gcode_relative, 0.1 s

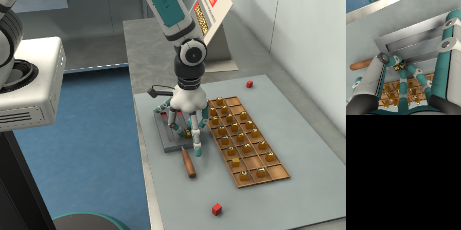R 488 -16 46, -4 -2 -100, 94 34 -5, 22, tips 0 -20 147, 111 -36 131, 10 14 146, -11 16 147, -108 -36 133. Base. Camera 345 -717 656, 11 78 -61, 98 -17 -4

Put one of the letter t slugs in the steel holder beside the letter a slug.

G91 G1 X0.0 Y0.0 Z0.0 A0.0 B0.0 C0.0 S25.1
M100 (middle) 0.3 1.6 -0.1
M100 (little) -2.0 0.1 -0.9
